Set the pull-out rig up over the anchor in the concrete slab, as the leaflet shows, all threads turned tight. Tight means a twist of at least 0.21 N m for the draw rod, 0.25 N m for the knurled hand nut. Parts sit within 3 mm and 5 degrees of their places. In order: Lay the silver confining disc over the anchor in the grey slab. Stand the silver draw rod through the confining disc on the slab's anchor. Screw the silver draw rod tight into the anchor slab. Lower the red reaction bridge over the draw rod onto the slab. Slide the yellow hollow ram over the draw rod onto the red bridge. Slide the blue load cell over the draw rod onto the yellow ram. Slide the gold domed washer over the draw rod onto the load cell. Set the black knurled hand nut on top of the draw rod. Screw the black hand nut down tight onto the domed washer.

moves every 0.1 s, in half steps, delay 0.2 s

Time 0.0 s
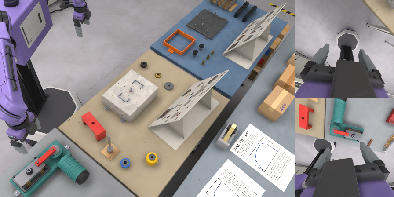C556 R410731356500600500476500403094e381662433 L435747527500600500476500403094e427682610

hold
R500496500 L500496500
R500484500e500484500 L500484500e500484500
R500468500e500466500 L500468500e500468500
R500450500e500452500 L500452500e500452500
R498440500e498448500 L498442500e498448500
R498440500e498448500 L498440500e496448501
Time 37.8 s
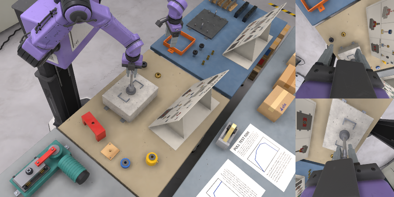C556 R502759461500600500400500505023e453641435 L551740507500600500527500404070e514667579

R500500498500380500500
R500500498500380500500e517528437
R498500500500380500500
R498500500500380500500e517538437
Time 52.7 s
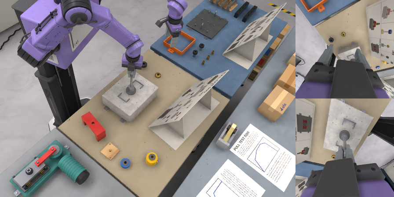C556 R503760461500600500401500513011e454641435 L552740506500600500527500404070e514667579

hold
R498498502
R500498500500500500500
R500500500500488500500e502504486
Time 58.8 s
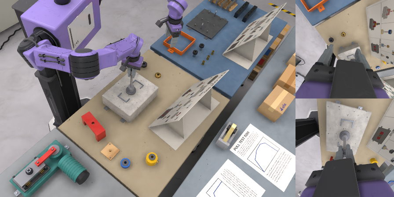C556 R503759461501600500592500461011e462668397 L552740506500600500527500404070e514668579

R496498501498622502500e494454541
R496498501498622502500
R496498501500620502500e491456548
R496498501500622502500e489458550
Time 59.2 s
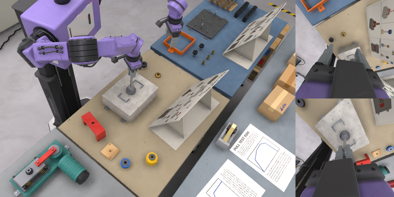C556 R503759461501600500539500408011e461659404 L552740506500600500527500404070e514667579

R496498503500622500500
R496498503500622500500e488462556
R496498503500620500500
R496498503500620500500
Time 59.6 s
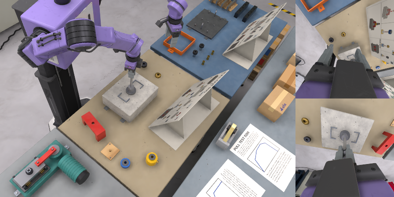C556 R503760461500600500463500407011e459651413 L552740506500600500527500404070e514668579

R498498502500620500500e485470563
R498498500500622500500
R500498498500612500500
R500498498498590500500e487486547
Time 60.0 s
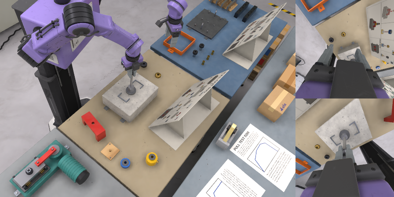C556 R502760461500600500409500459012e456645424 L551740507500600500527500404070e514667579

R498498498498560500500
R498498498498530500500
hold
R498498498500502500500
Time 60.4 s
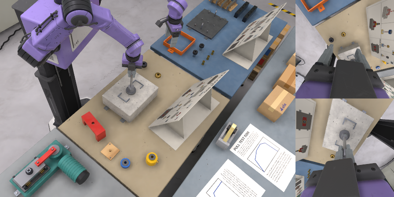C556 R503760461500600500401500510012e454642433 L552740507500600500527500404070e514668579

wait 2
R498498498500500500540
R498498498500500500540
R498498498500500500538
hold
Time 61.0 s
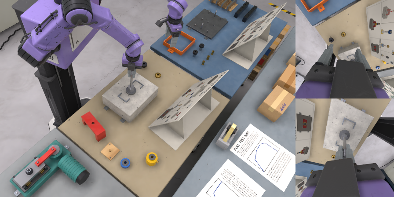C556 R503760461500600500401500513020e454642433 L552740507500600500527500404070e514667579

hold
hold
hold
Re505504483
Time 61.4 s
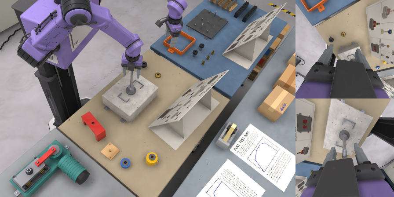C556 R502759461500600500401500513058e454642433 L551740506500600500527500404070e514667579

Re508508471
R500500498494488501500
R499504496484470500500e508508511
R501506494469446499500e506504540
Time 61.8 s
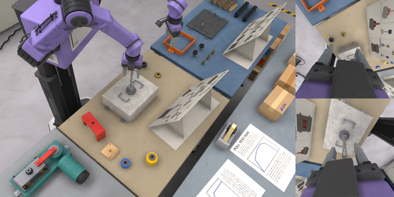C556 R502759461500600500401500513058e455642431 L551740507500600500527500404070e514667579

R501508494457424494500e512510537
R503508495452412489500e514514522
R503508495453406483500e514516502
R506508497460406476500e512512496
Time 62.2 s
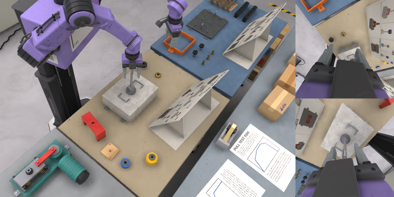C556 R502760460503599484402501483058e456643435 L551740506500600500527500404070e514667579

R506508499466406473500e509508491
R505508503473408470500e508506485
R503506506479408469500e510514462
R501506508485410470500e517526429
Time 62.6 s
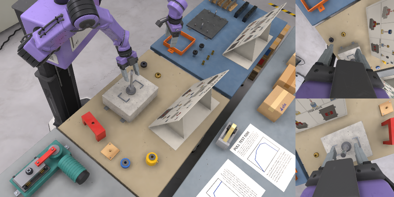C556 R504762459532589468429500430058e458646434 L551740506500600500527500404070e514667579

R499512506492410473500e517534412
R497522505499412478500e514544395
R492534503502412486500e505570362
R490556503501420494500e505592358
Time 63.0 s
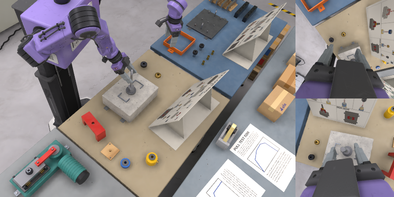C556 R504763461562577486479500402058e461650424 L551740507500600500527500404070e514667579

R494578499500434498500e503612374
R498586498500456498500e510606420
R500580498
R502564500
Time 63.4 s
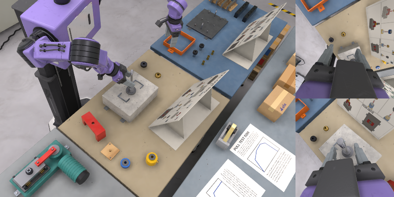C556 R503772462565573520530500405058e462664401 L551740506500600500527500404070e514667579

R502548500
R502530500
R500514498500500500460
R500504498500500502460
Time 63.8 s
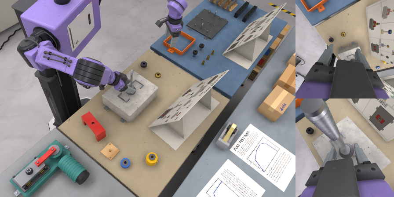C556 R503785462563573526539500408058e465678396 L551740507500600500527500404070e514667579

R500500500500500502460
R500498502500500500469
hold
R500498502500506500500
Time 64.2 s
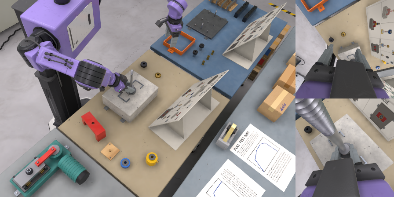C556 R503787461563573526538500408032e466680396 L551740506500600500527500404070e514667579

R500498500500516500500
R502498500500532500500e512518514
R502498500500546500500
R502498498500558500500
R500498498500564500500e525546533
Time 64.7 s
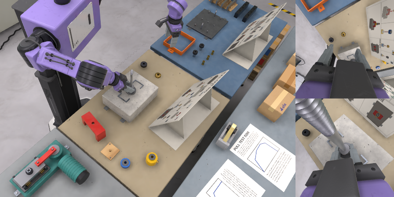C556 R503787461566573519527500404032e466682396 L551740506500600500527500404070e514667579

R500498498500564498500
R500498498500562498500
R500498498500554498500
R500500498500542500500
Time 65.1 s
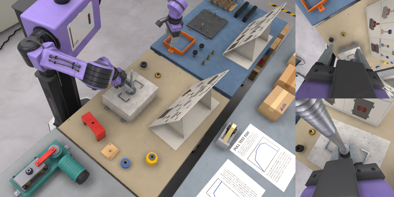C556 R503786461568573493490500401032e471689402 L551740506500600500527500404070e514667579

R500500498500530500500
R500500498500522500500
R498500498500514500500
hold
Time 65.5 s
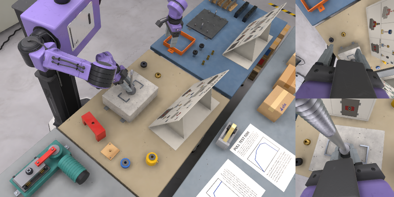C556 R504786461564573477467500406032e473694407 L552740506500600500527500404070e514667579

hold
R498500498500504500520
hold
hold
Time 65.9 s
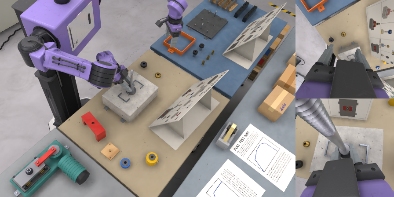C556 R504786461564573475464500407032e473695408 L552740506500600500527500404070e514667579

hold
R500500500500500500528
R496494503
R489484506
